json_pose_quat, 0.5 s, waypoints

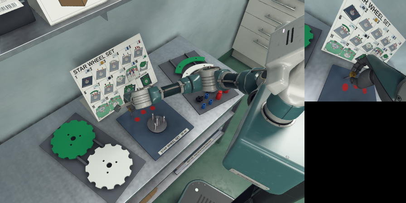R 581 -81 868, 1 -1 -100, 86 -51 2, 14, tips 14 32 125, 23 62 125, 6 60 125, -11 43 56, -22 42 51. Base. Camera 147 420 1812, 31 -51 -80, -85 -53 1
{"arm": {"position": [0.581, -0.081, 0.868], "rotation": [0.007, 0.869, 0.495, 0.003], "gripper": 0.014, "thumb": [0.014, 0.032, 0.125], "index": [0.023, 0.062, 0.125], "middle": [0.006, 0.060, 0.125], "ring": [-0.011, 0.043, 0.056], "little": [-0.022, 0.042, 0.051]}, "base": [0.000, 0.000, 0.000]}

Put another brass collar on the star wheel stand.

{"arm": {"position": [0.581, -0.083, 0.860], "rotation": [-0.002, 0.869, 0.495, -0.002], "gripper": 0.000, "thumb": [0.015, 0.040, 0.123], "index": [0.023, 0.058, 0.124], "middle": [0.006, 0.057, 0.124], "ring": [-0.010, 0.043, 0.056], "little": [-0.022, 0.041, 0.051]}}
